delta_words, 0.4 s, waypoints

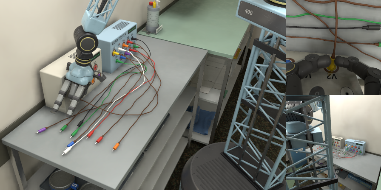R -243 737 1008, -18 98 -1, -33 -7 -94, 5, tips 0 -17 159, 30 126 156, 0 12 160, -30 124 157. Base. Camera 790, 2 57 82, 100 -4 0

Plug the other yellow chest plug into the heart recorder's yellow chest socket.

R right 6 up 12 near 2 tipnear 1 tipright 1 open 11t500495500i500500500m500506499r500501500 B500500500
